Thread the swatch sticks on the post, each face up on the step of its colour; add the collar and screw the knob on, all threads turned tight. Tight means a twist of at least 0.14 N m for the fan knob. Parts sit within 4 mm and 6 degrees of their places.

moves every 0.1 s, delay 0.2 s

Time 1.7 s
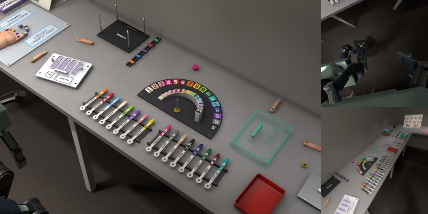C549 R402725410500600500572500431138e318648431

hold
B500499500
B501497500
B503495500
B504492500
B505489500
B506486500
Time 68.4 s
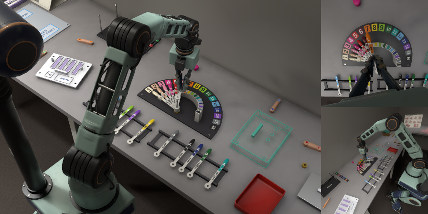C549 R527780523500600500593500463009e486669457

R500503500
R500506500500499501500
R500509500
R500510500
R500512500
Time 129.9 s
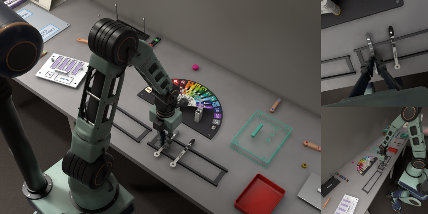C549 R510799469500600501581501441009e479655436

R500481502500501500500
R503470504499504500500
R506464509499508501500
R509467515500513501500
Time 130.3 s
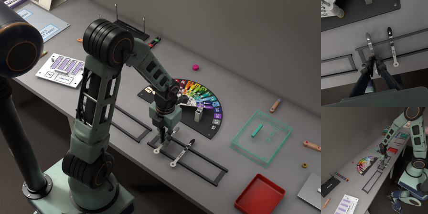C549 R510793470500600501580501440009e476653433

R511474518500517500500
R511482519500518500500
R512489519500518500500
R512493519500518500500
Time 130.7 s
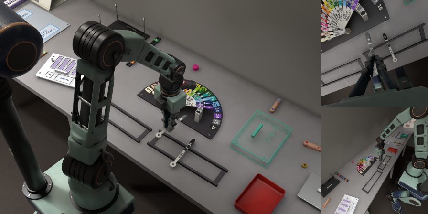C549 R515779477499600500563501422009e472651428

R512496518500518500500
R512498518500517500500
R511499518500517500500
R511500518501518499500
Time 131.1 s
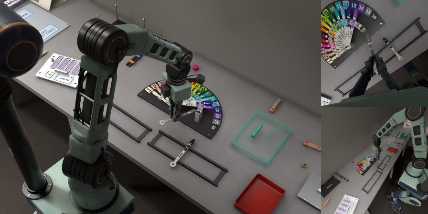C549 R519777484499600500542500409009e473652433

R512500518501518499500
R512500519501517500500
R512501519500517500500
R511501518500518499500
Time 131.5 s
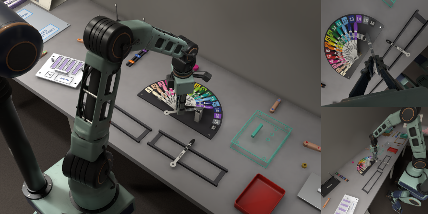C549 R524777492499600501516501401009e475655439

R511501518500518499500
R511502518500518500500
R511504518501517500500
R510505516501515500500
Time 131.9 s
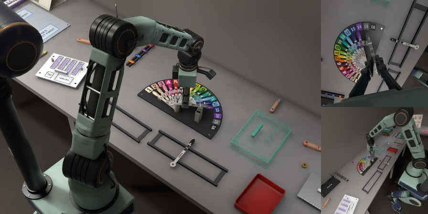C549 R529777500499600500489500401009e478659447

R508505512501511499500
R505507508500508499500
R502506504500504500500
R501503501
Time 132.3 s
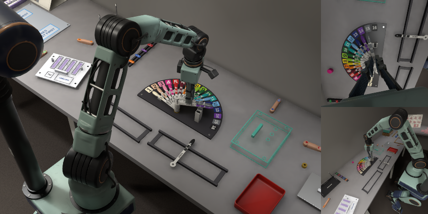C549 R533780507500600501468500405009e480665454

hold
hold
hold
R500503500
R500505500
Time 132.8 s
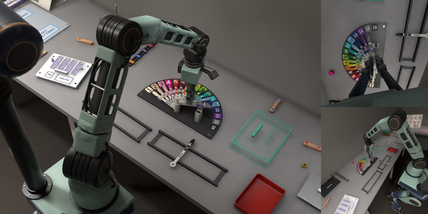C549 R533781507499600501467500406009e480665455

R500508500
R500509500
R500510500
R500510500
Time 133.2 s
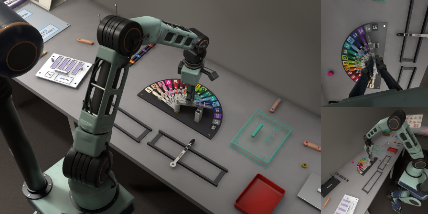C549 R534783507499600501467500406009e481666456

R500509500
R500506500
R500503500
hold
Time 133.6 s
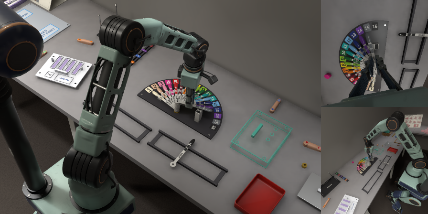C549 R533787507499600501467500406009e482667457

hold
hold
R500500500500500500514
hold
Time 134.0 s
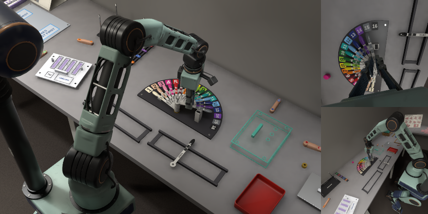C549 R533788507499600501467500406009e482668457

hold
hold
R500497500
R500491500
